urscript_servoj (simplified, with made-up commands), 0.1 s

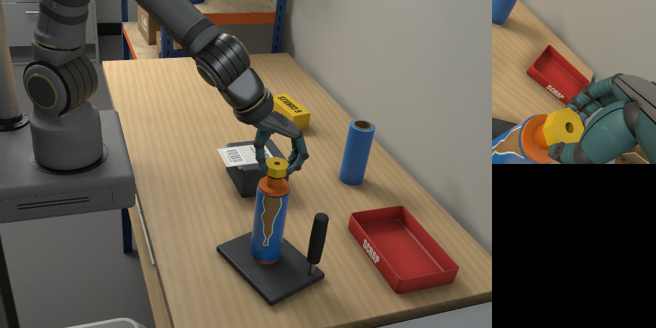R joints 40 5 -9 114 39 38 -67, 392 -264 219, -2 -1 -100, 99 -15 -1, 32, tips 12 18 104, 20 63 105, 5 62 105. Torso joints 573. Base. Camera 71 -968 707, 30 79 -54, 95 -30 8
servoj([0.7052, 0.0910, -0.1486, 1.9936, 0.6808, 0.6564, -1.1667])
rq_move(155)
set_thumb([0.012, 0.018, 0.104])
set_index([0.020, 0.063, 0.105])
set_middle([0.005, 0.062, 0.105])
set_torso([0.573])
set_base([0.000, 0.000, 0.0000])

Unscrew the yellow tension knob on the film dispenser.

servoj([0.8124, 0.3094, -0.1233, 1.7174, 0.7594, 1.1340, -1.7579])
rq_move(201)
set_thumb([0.015, 0.035, 0.100])
set_index([0.019, 0.052, 0.104])
set_middle([0.005, 0.051, 0.103])
set_base([0.000, 0.000, -0.0002])
